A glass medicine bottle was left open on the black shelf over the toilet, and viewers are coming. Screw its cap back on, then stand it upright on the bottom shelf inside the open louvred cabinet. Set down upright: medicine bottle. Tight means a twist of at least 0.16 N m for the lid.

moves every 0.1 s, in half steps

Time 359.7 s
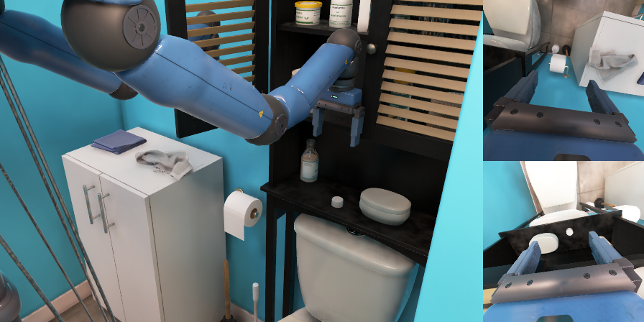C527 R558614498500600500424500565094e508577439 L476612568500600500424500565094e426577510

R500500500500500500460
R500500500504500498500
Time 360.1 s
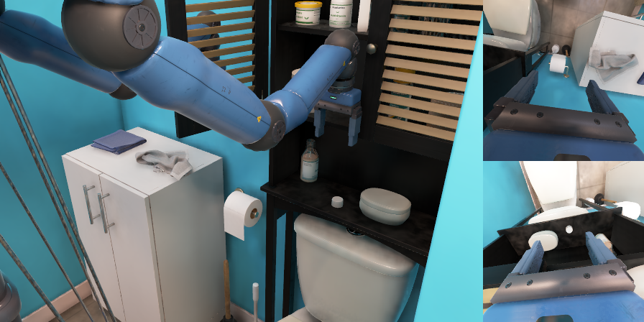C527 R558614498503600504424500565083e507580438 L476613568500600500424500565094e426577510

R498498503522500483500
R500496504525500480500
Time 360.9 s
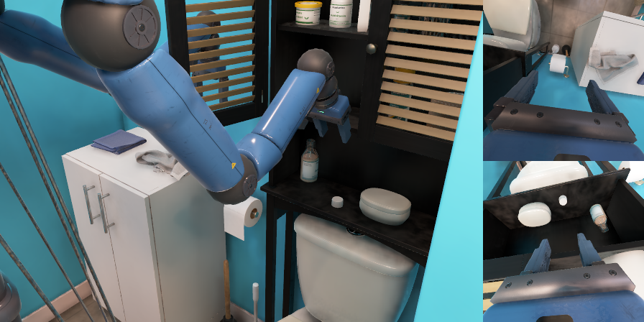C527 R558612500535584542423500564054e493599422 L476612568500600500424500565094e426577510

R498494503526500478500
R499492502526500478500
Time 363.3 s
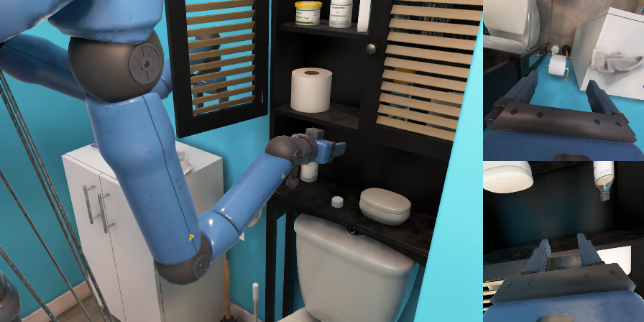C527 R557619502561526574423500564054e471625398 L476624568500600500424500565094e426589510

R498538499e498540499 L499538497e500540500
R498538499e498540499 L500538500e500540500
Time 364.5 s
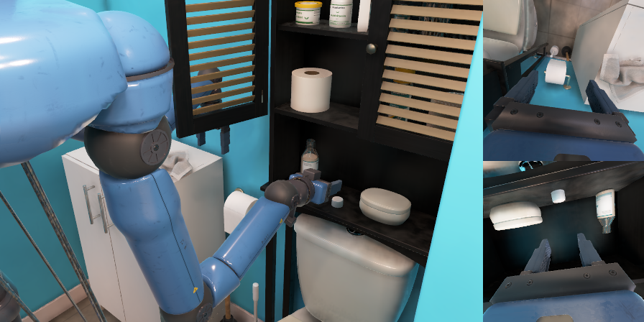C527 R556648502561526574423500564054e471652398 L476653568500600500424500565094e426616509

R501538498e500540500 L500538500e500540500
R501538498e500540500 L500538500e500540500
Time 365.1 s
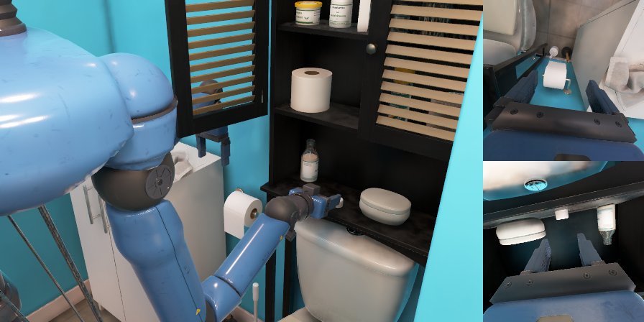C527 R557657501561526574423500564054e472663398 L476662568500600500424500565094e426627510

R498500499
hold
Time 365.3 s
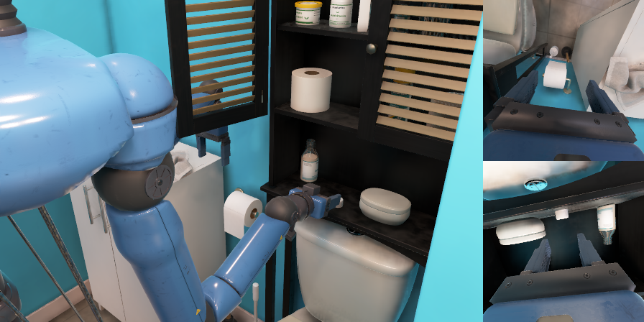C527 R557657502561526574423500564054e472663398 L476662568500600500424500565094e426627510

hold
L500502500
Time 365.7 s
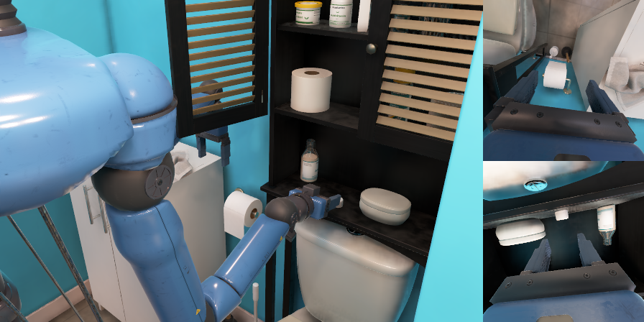C527 R557658502562526574423500564054e472663398 L476662568500600500424500565094e426627510

R518514524504498498500
R529524538506498497500
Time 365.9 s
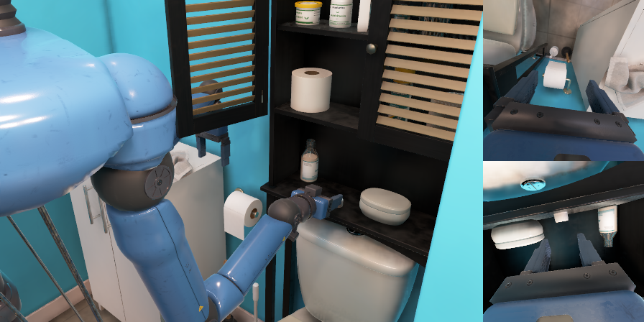C527 R559659504561524575422500563054e473663400 L476662568500600500424500565094e426627510

R535532543507500495500
R535530543505500496500
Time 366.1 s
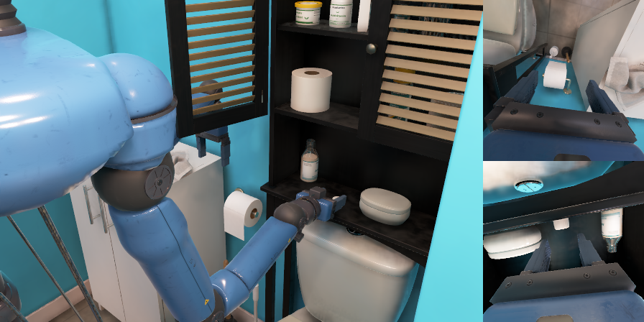C527 R564664511562521576422500563054e476661404 L476662568500600500424500565094e426627510

R529526538504500498500
R522520529
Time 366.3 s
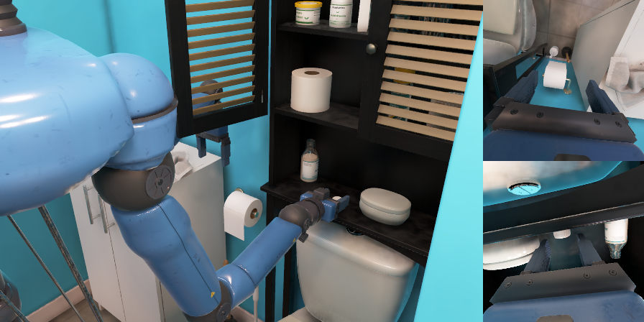C527 R566666514562519576422500563054e479660407 L476662568500600500424500565094e426627510

R516516521501500498500
R512514516
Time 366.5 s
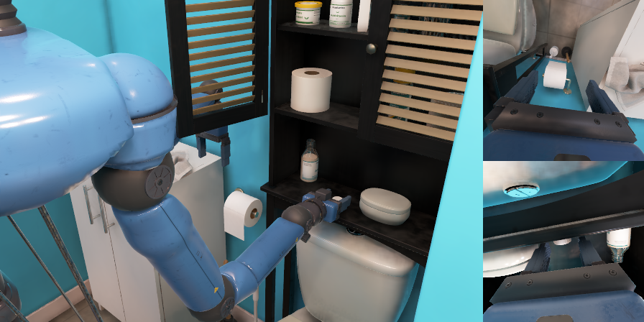C527 R568668517562518576422500563054e481659410 L476662568500600500424500565094e426627510

R508510509
hold
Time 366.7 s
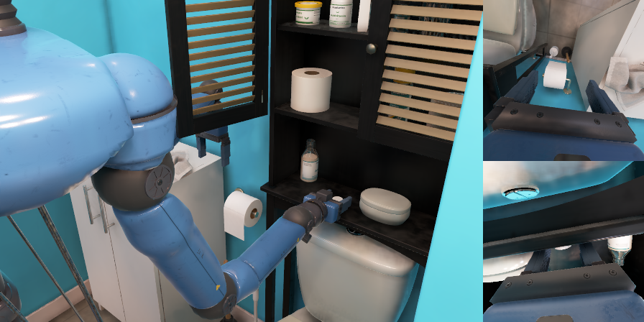C527 R569669518562518576422500563054e482658411 L476662568500600500424500565094e426627510

hold
R500498500
hold
R500500500500500500460
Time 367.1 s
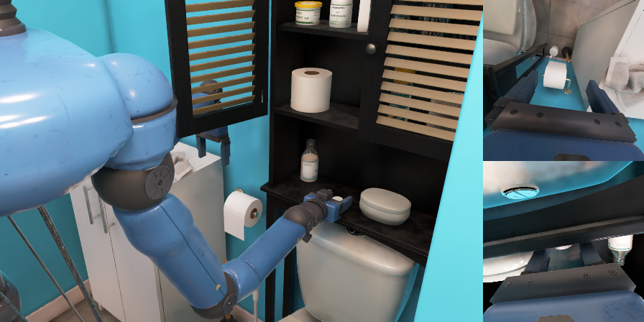C527 R569669518562519576422500563054e482658411 L476662568500600500424500565094e426627510

R500500500500500500460
R500500500500500500460
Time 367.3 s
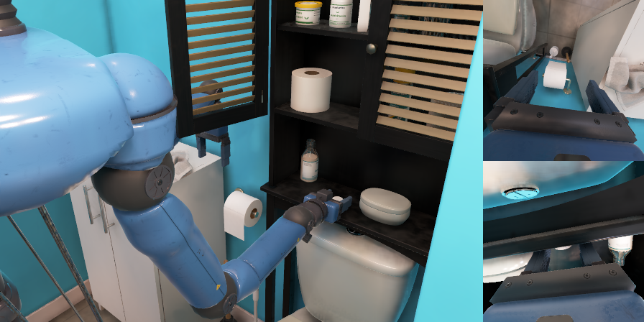C527 R569669518562519576422500563054e482658411 L476662568500600500424500565094e426627510

hold
R498500499500500500460
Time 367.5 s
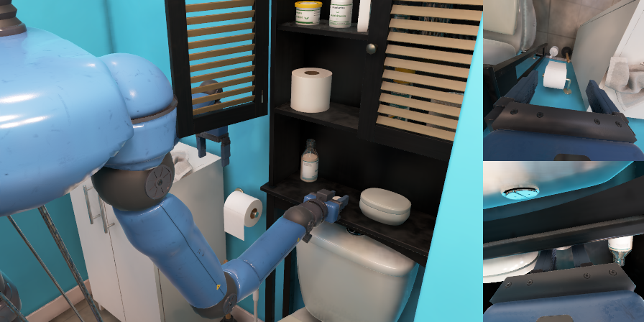C527 R569669518562519576422500563032e482658411 L476662568500600500424500565094e426627510

hold
R500492500
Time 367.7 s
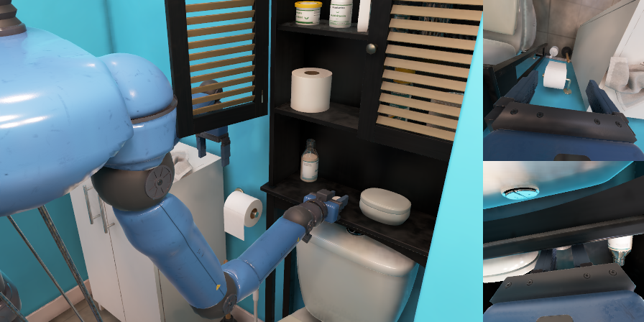C527 R569669518562519576422500563031e482658411 L476662568500600500424500565094e426627510

R500482500
R496464507
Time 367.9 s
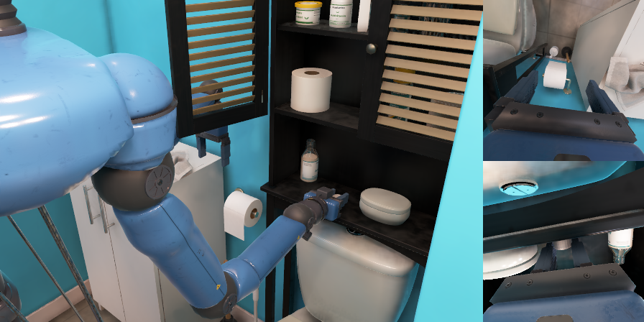C527 R569666518562519576422500563031e482658411 L476662568500600500424500565094e426627510

R490446522504498498500
R483430537505498496500
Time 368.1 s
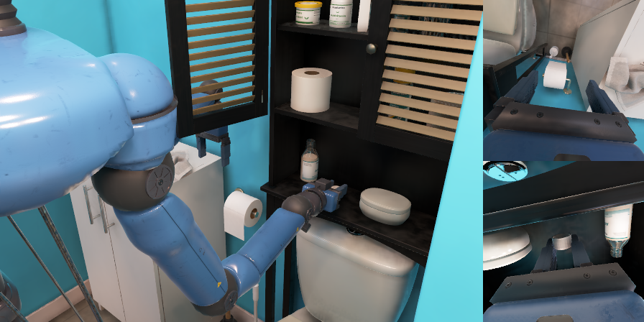C527 R568660521562517577422500562031e483657412 L476662568500600500424500565094e426627510

R479424548506498494500
R476418558508498493500
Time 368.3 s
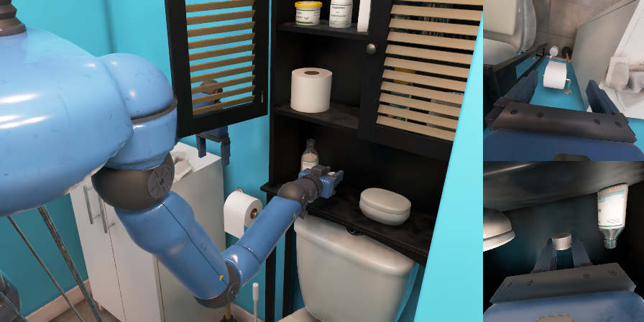C527 R565651527561513578422500562031e483656416 L476662568500600500424500565094e426627510

R473418558508498493500
R474422557508498493500
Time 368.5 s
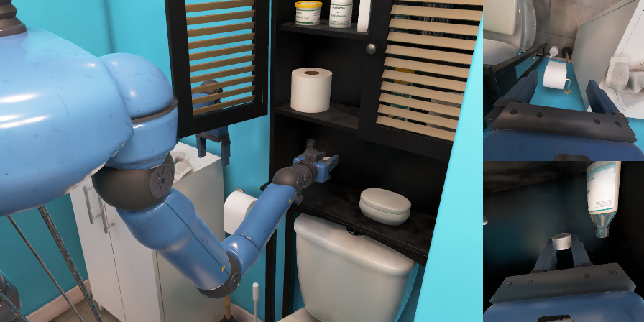C527 R563644532561510578421500562031e484654420 L476662568500600500424500565094e426627510

R475430555507498495500
R476448553505498496500
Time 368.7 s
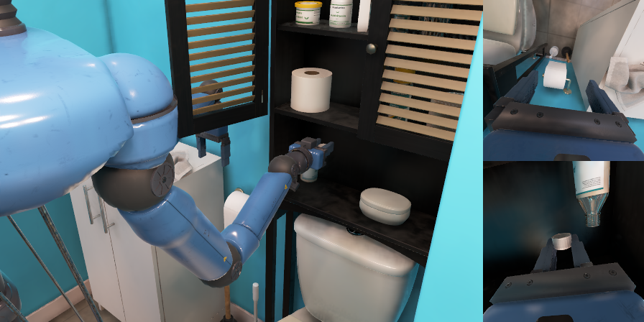C527 R560634540561506579421500561031e485651425 L476662568500600500424500565094e426627510

R475474550
R474490552503498499500
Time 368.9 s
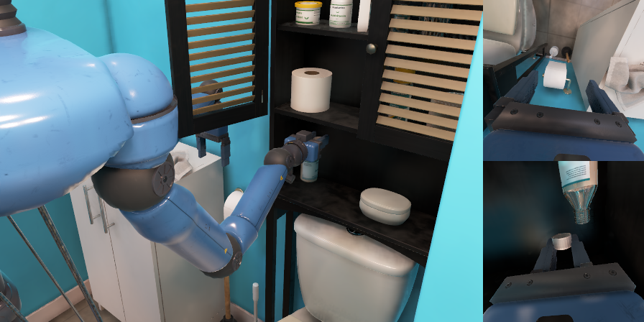C527 R558633544561505579421500561031e485648429 L476662568500600500424500565094e426627510

R477498551
R478502545
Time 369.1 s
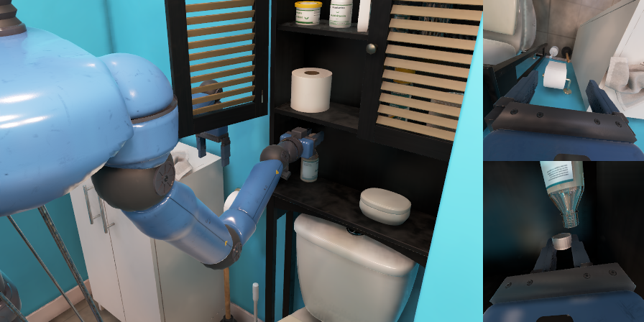C527 R555633551560505580420500560031e485646433 L476662568500600500424500565094e426627510

R483500534
R489500519
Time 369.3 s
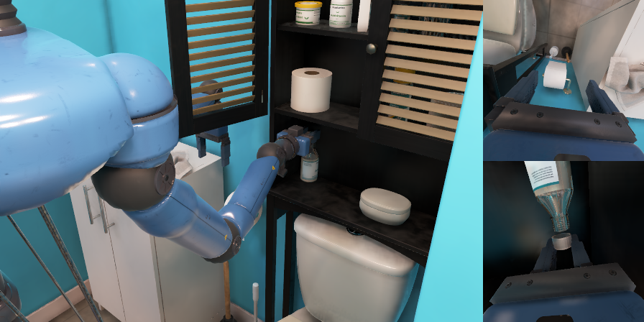C527 R553633555560505580420500560031e484644436 L476662568500600500424500565094e426627510

hold
R500500500
hold
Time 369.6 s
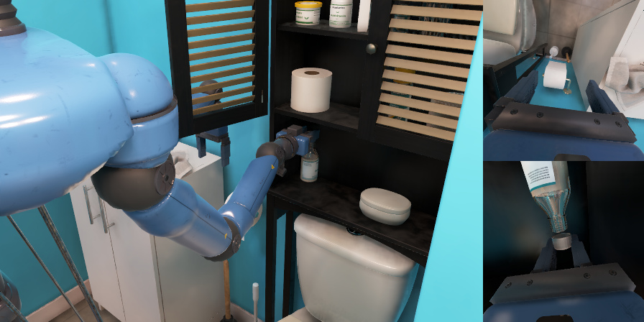C527 R553633555560505580420500560031e484644437 L476662568500600500424500565094e426627510

hold
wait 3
R502500501
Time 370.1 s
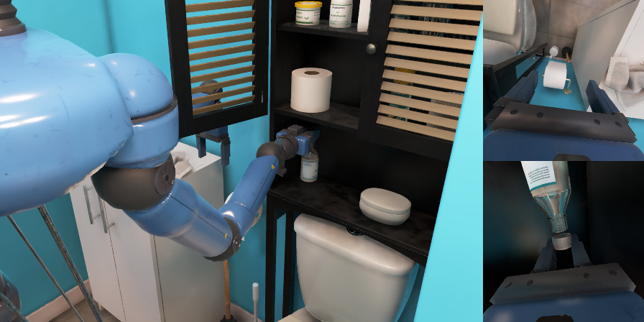C527 R553633555560505580420500560031e484643437 L476662568500600500424500565094e426627510

R505504503
R507506504
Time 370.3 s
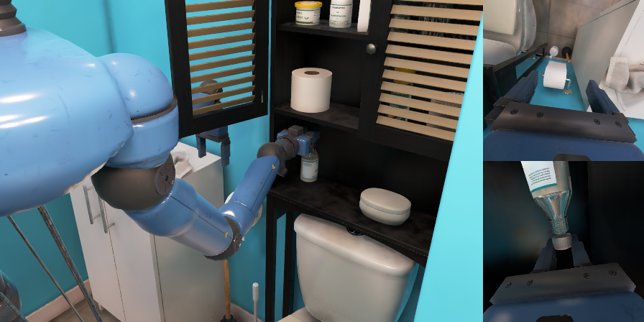C527 R553634556560505580420500560031e485643437 L476662568500600500424500565094e426627510

R502506504
R501504503
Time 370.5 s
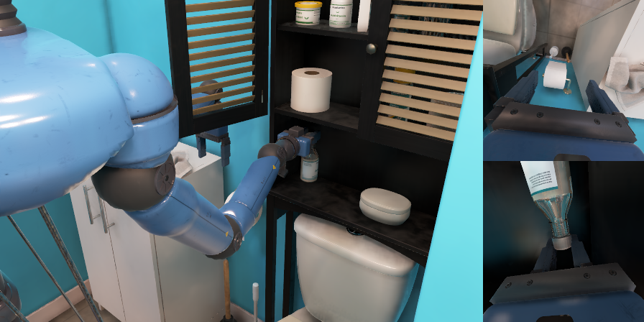C527 R554634556560505580420500560031e485643437 L476662568500600500424500565094e426627510

R502504501
R503502502497502501500
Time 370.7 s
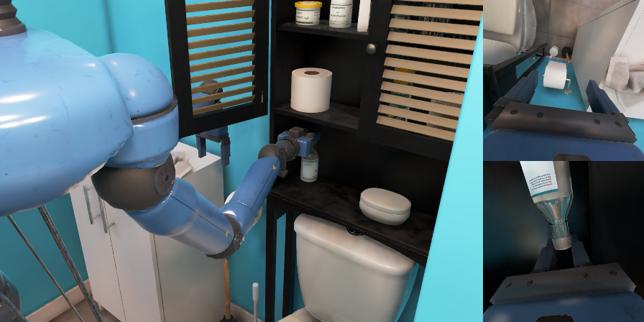C527 R554635556560505580420500560031e485643438 L476662568500600500424500565094e426627510

R505504503493502505500
R502506504488500509500
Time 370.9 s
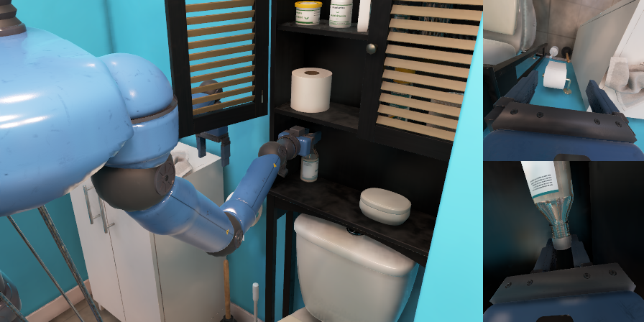C527 R555635557561509579421500561031e485642439 L476662568500600500424500565094e426627510

R502508501487500511500
R500508500487500511500
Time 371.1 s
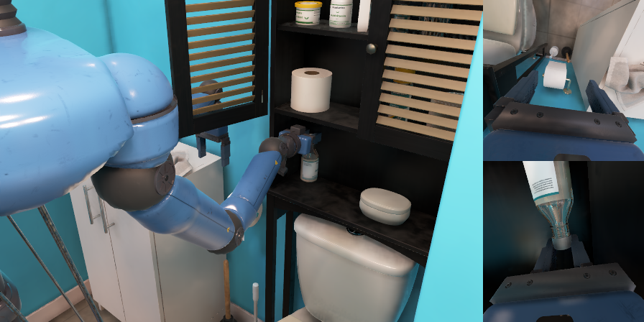C527 R555636557560516578421500561031e486641439 L476662568500600500424500565094e426627510

R500510500492500507500
R500510500
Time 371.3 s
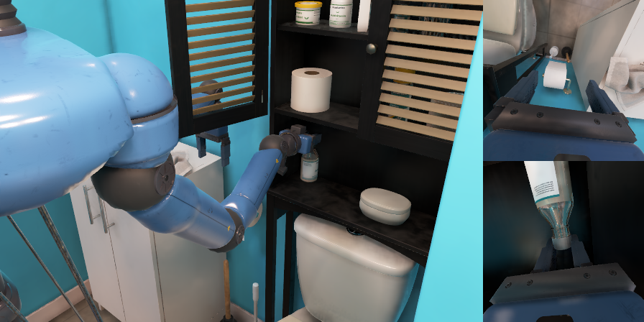C527 R555637557560519578421500561031e486640440 L476662568500600500424500565094e426627510

R500510500
R500508500
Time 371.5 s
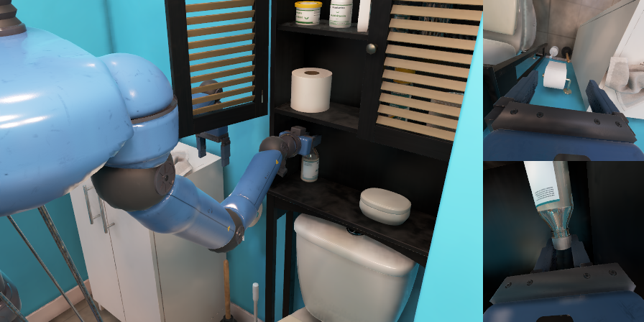C527 R555638557560519578421500561031e486640440 L476662568500600500424500565094e426627510

hold
hold
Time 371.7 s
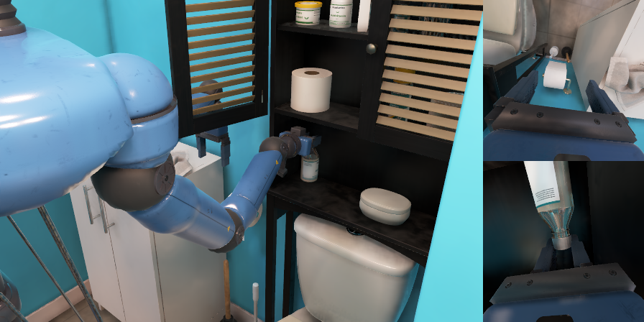C527 R555639557560519578421500561031e486640440 L476662568500600500424500565094e426627510

R500502500500500500536
hold
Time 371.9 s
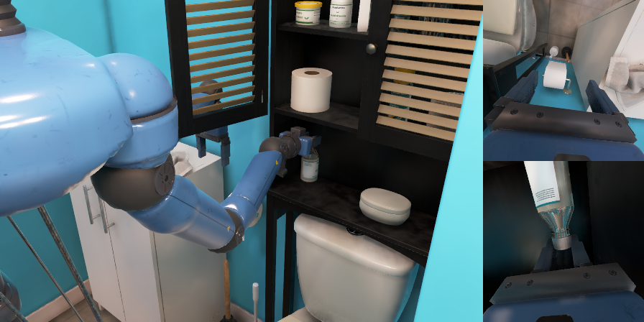C527 R555639557560519578421500561031e486640440 L476662568500600500424500565094e426627510

hold
hold
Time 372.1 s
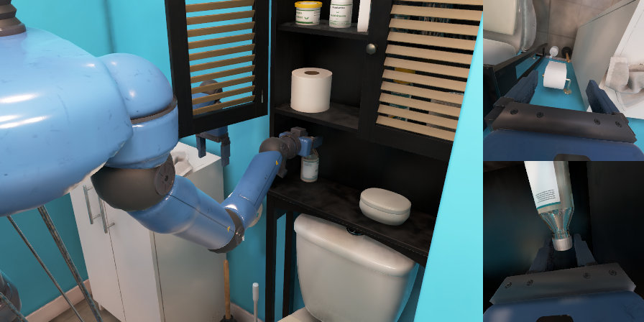C527 R555639557560519578421500561048e486640440 L476662568500600500424500565094e426627510

hold
hold
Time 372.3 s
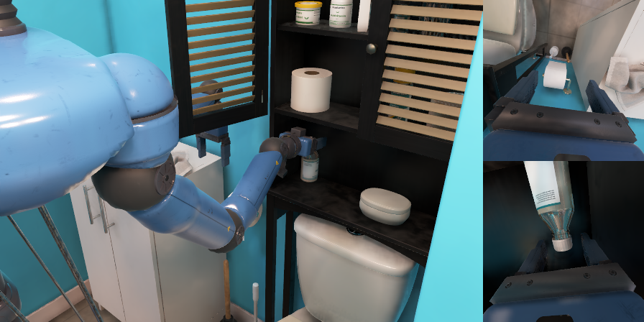C527 R555639557560519578421500561067e486640440 L476662568500600500424500565094e426627510

hold
hold
R500504500499500502500
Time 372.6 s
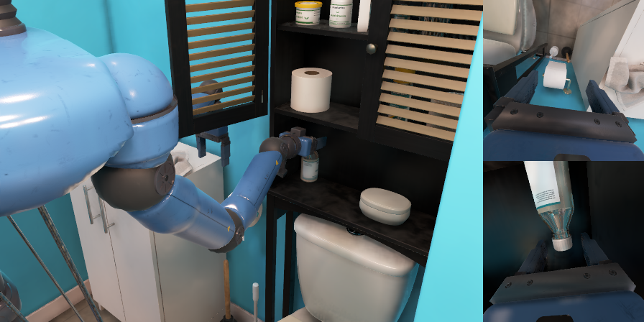C527 R555639557560519578421500561067e486640440 L476662568500600500424500565094e426627510

R500516500496500502500
R501536503492500507500
